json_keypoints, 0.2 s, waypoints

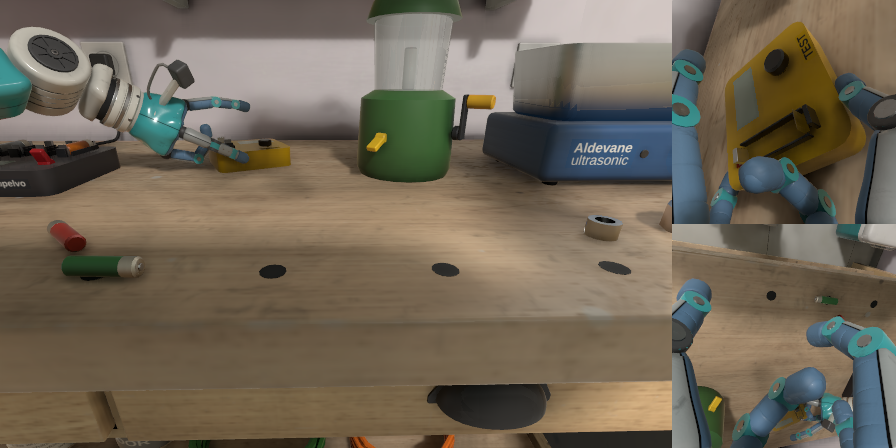R 350 2 1103, 3 27 -96, 56 79 24, 121, tips 0 -68 123, 30 0 123, 0 66 123, 19 0 88. L 690 170 903, 53 -69 -49, -79 -62 1, 97, tips 0 53 125, 72 0 123, 0 -57 124, 17 0 79. Head 0 23. Camera 170 0 1002, 92 0 -39, 0 -100 0
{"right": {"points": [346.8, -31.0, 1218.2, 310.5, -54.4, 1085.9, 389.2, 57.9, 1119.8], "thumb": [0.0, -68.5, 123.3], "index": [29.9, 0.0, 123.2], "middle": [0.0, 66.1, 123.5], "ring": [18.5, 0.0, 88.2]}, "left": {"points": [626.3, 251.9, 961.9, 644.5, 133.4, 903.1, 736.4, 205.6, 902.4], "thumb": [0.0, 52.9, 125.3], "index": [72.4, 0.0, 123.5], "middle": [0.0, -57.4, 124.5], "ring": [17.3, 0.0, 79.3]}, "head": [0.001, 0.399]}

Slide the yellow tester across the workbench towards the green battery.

{"right": {"points": [361.0, -44.7, 1203.3, 318.0, -51.8, 1071.3, 412.1, 44.8, 1110.0], "index": [30.0, 0.0, 123.2], "middle": [0.0, 65.8, 123.6], "ring": [18.5, 0.0, 84.2]}, "left": {"points": [602.6, 251.9, 962.3, 611.5, 135.9, 903.4, 699.3, 187.9, 902.7], "thumb": [0.0, 41.6, 125.7], "index": [72.9, 0.0, 123.6], "middle": [0.0, -39.1, 125.0], "ring": [17.2, 0.0, 79.5]}, "head": [0.002, 0.399]}
